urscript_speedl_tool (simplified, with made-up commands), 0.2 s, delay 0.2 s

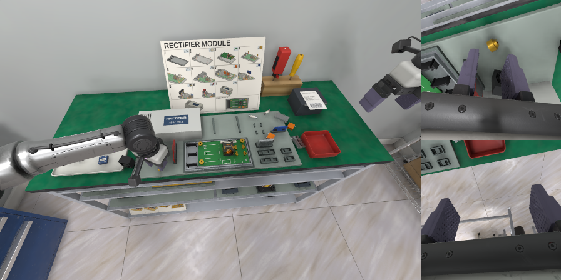R 463 304 317, 0 100 0, 100 0 9, 94. L -183 516 244, -1 100 0, -93 0 37, 32. Camera 586, 0 84 55, 100 0 0

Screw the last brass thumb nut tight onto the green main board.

right: speedl(in_tool([0.000, 0.000, 0.000, 0.00, 0.00, 0.00]), a=5)
right: rq_move(0)
left: speedl(in_tool([-0.006, -0.004, -0.002, 0.00, 0.01, -1.57]), a=5)
left: rq_move(168)
